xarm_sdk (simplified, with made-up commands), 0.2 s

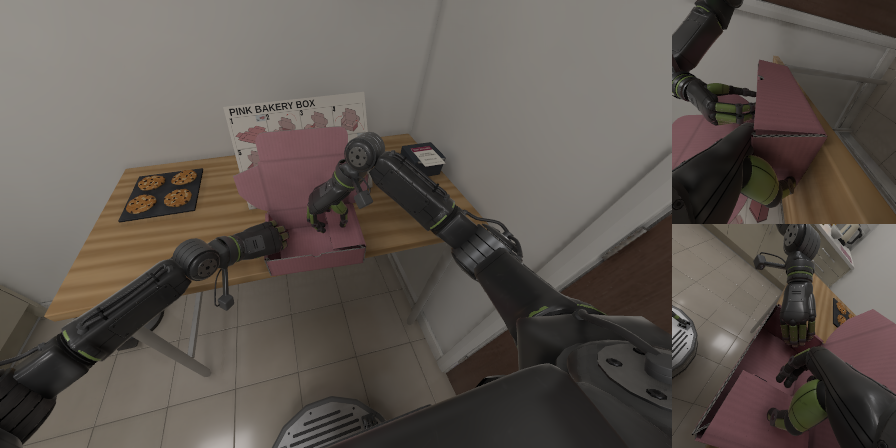R 512 -132 945, 4 -18 -98, 22 96 -16, 36, tips 15 17 125, 23 67 126, 6 68 126, -10 40 66, -21 39 60. L 546 19 887, 68 -16 -72, 8 99 -15, 19, tips 13 -28 123, 21 -62 125, 4 -62 126, -12 -61 122, -28 -58 110. Base. Head -17 48. Camera 96 -23 1422, 65 -19 -74, -29 -96 0
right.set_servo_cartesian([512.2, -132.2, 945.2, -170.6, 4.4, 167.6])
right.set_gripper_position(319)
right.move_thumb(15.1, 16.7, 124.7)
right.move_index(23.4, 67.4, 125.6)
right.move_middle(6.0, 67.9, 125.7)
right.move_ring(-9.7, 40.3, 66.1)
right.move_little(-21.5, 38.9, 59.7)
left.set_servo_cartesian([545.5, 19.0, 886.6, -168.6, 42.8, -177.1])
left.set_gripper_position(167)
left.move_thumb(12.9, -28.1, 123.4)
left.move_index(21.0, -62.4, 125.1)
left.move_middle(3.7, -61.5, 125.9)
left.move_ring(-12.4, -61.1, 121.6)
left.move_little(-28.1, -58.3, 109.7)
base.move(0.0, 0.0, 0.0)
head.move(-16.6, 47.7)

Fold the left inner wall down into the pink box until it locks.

right.set_servo_cartesian([512.2, -133.7, 939.5, -171.2, 4.2, 167.6])
right.set_gripper_position(311)
right.move_thumb(15.3, 17.3, 124.9)
right.move_index(23.3, 67.6, 125.6)
right.move_middle(6.0, 67.8, 125.7)
right.move_little(-21.1, 39.2, 59.0)
left.set_servo_cartesian([546.8, 21.6, 879.6, -168.9, 42.5, -176.9])
left.set_gripper_position(31)
left.move_thumb(15.5, -33.9, 122.3)
left.move_index(20.8, -57.4, 123.5)
left.move_middle(4.2, -56.0, 123.6)
left.move_ring(-12.8, -59.3, 120.6)
left.move_little(-27.2, -56.7, 109.2)
